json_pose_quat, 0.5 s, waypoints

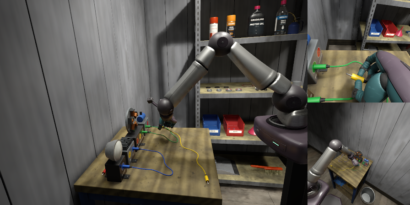R 563 -259 60, 35 -28 -89, -62 -78 0, 0, tips 17 35 105, 19 56 108, 7 45 63, -10 42 56, -22 41 51. Base. Camera 625 691 498, -3 -96 -29, -100 5 -7
{"arm": {"position": [0.563, -0.259, 0.060], "rotation": [0.079, 0.918, -0.321, 0.218], "gripper": 0.000, "thumb": [0.017, 0.035, 0.105], "index": [0.019, 0.056, 0.108], "middle": [0.007, 0.045, 0.063], "ring": [-0.010, 0.042, 0.056], "little": [-0.022, 0.041, 0.051]}, "base": [0.000, 0.000, 0.000]}

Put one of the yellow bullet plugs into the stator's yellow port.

{"arm": {"position": [0.634, -0.195, 0.046], "rotation": [0.039, 0.960, -0.157, 0.229], "gripper": 0.001, "thumb": [0.019, 0.044, 0.101], "index": [0.021, 0.047, 0.103], "ring": [-0.010, 0.043, 0.056], "little": [-0.021, 0.041, 0.051]}}
